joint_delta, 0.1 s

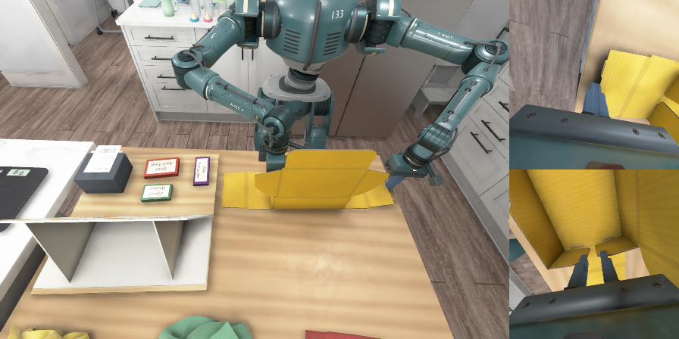R joints 83 26 -92 87 83 -85 -32, 495 -100 81, 1 -1 -100, 100 5 1, 24. L joints 87 58 -109 97 91 -64 44, 458 292 25, 2 -11 -99, 9 -99 12, 0. Torso joints 441. Base. Camera 954 -128 660, -64 -4 -77, -7 100 2

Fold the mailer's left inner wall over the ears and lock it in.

R490498495492498507494502 L482538541493590532417501 B500500500
